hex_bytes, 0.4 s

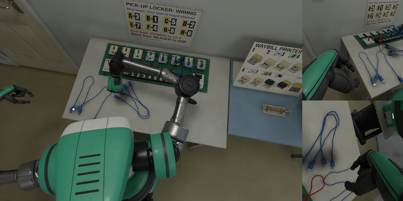R -203 880 384, -44 84 30, 18 41 -89, 19, tips 15 23 125, 15 71 126, 6 44 74, -10 41 66, -21 39 60. L -633 846 297, 60 79 -11, -25 5 -97, 9, tips 15 -29 124, 15 -64 126, 7 -43 74, -10 -40 66, -21 -39 59. Base. Camera 1061, 0 95 32, 100 0 0

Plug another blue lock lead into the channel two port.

8F39A0A147F770EE51CD5800800800800800800800800800800800800800800800800800800800800800E6E800800800800800800800800800800800800800800800800800800
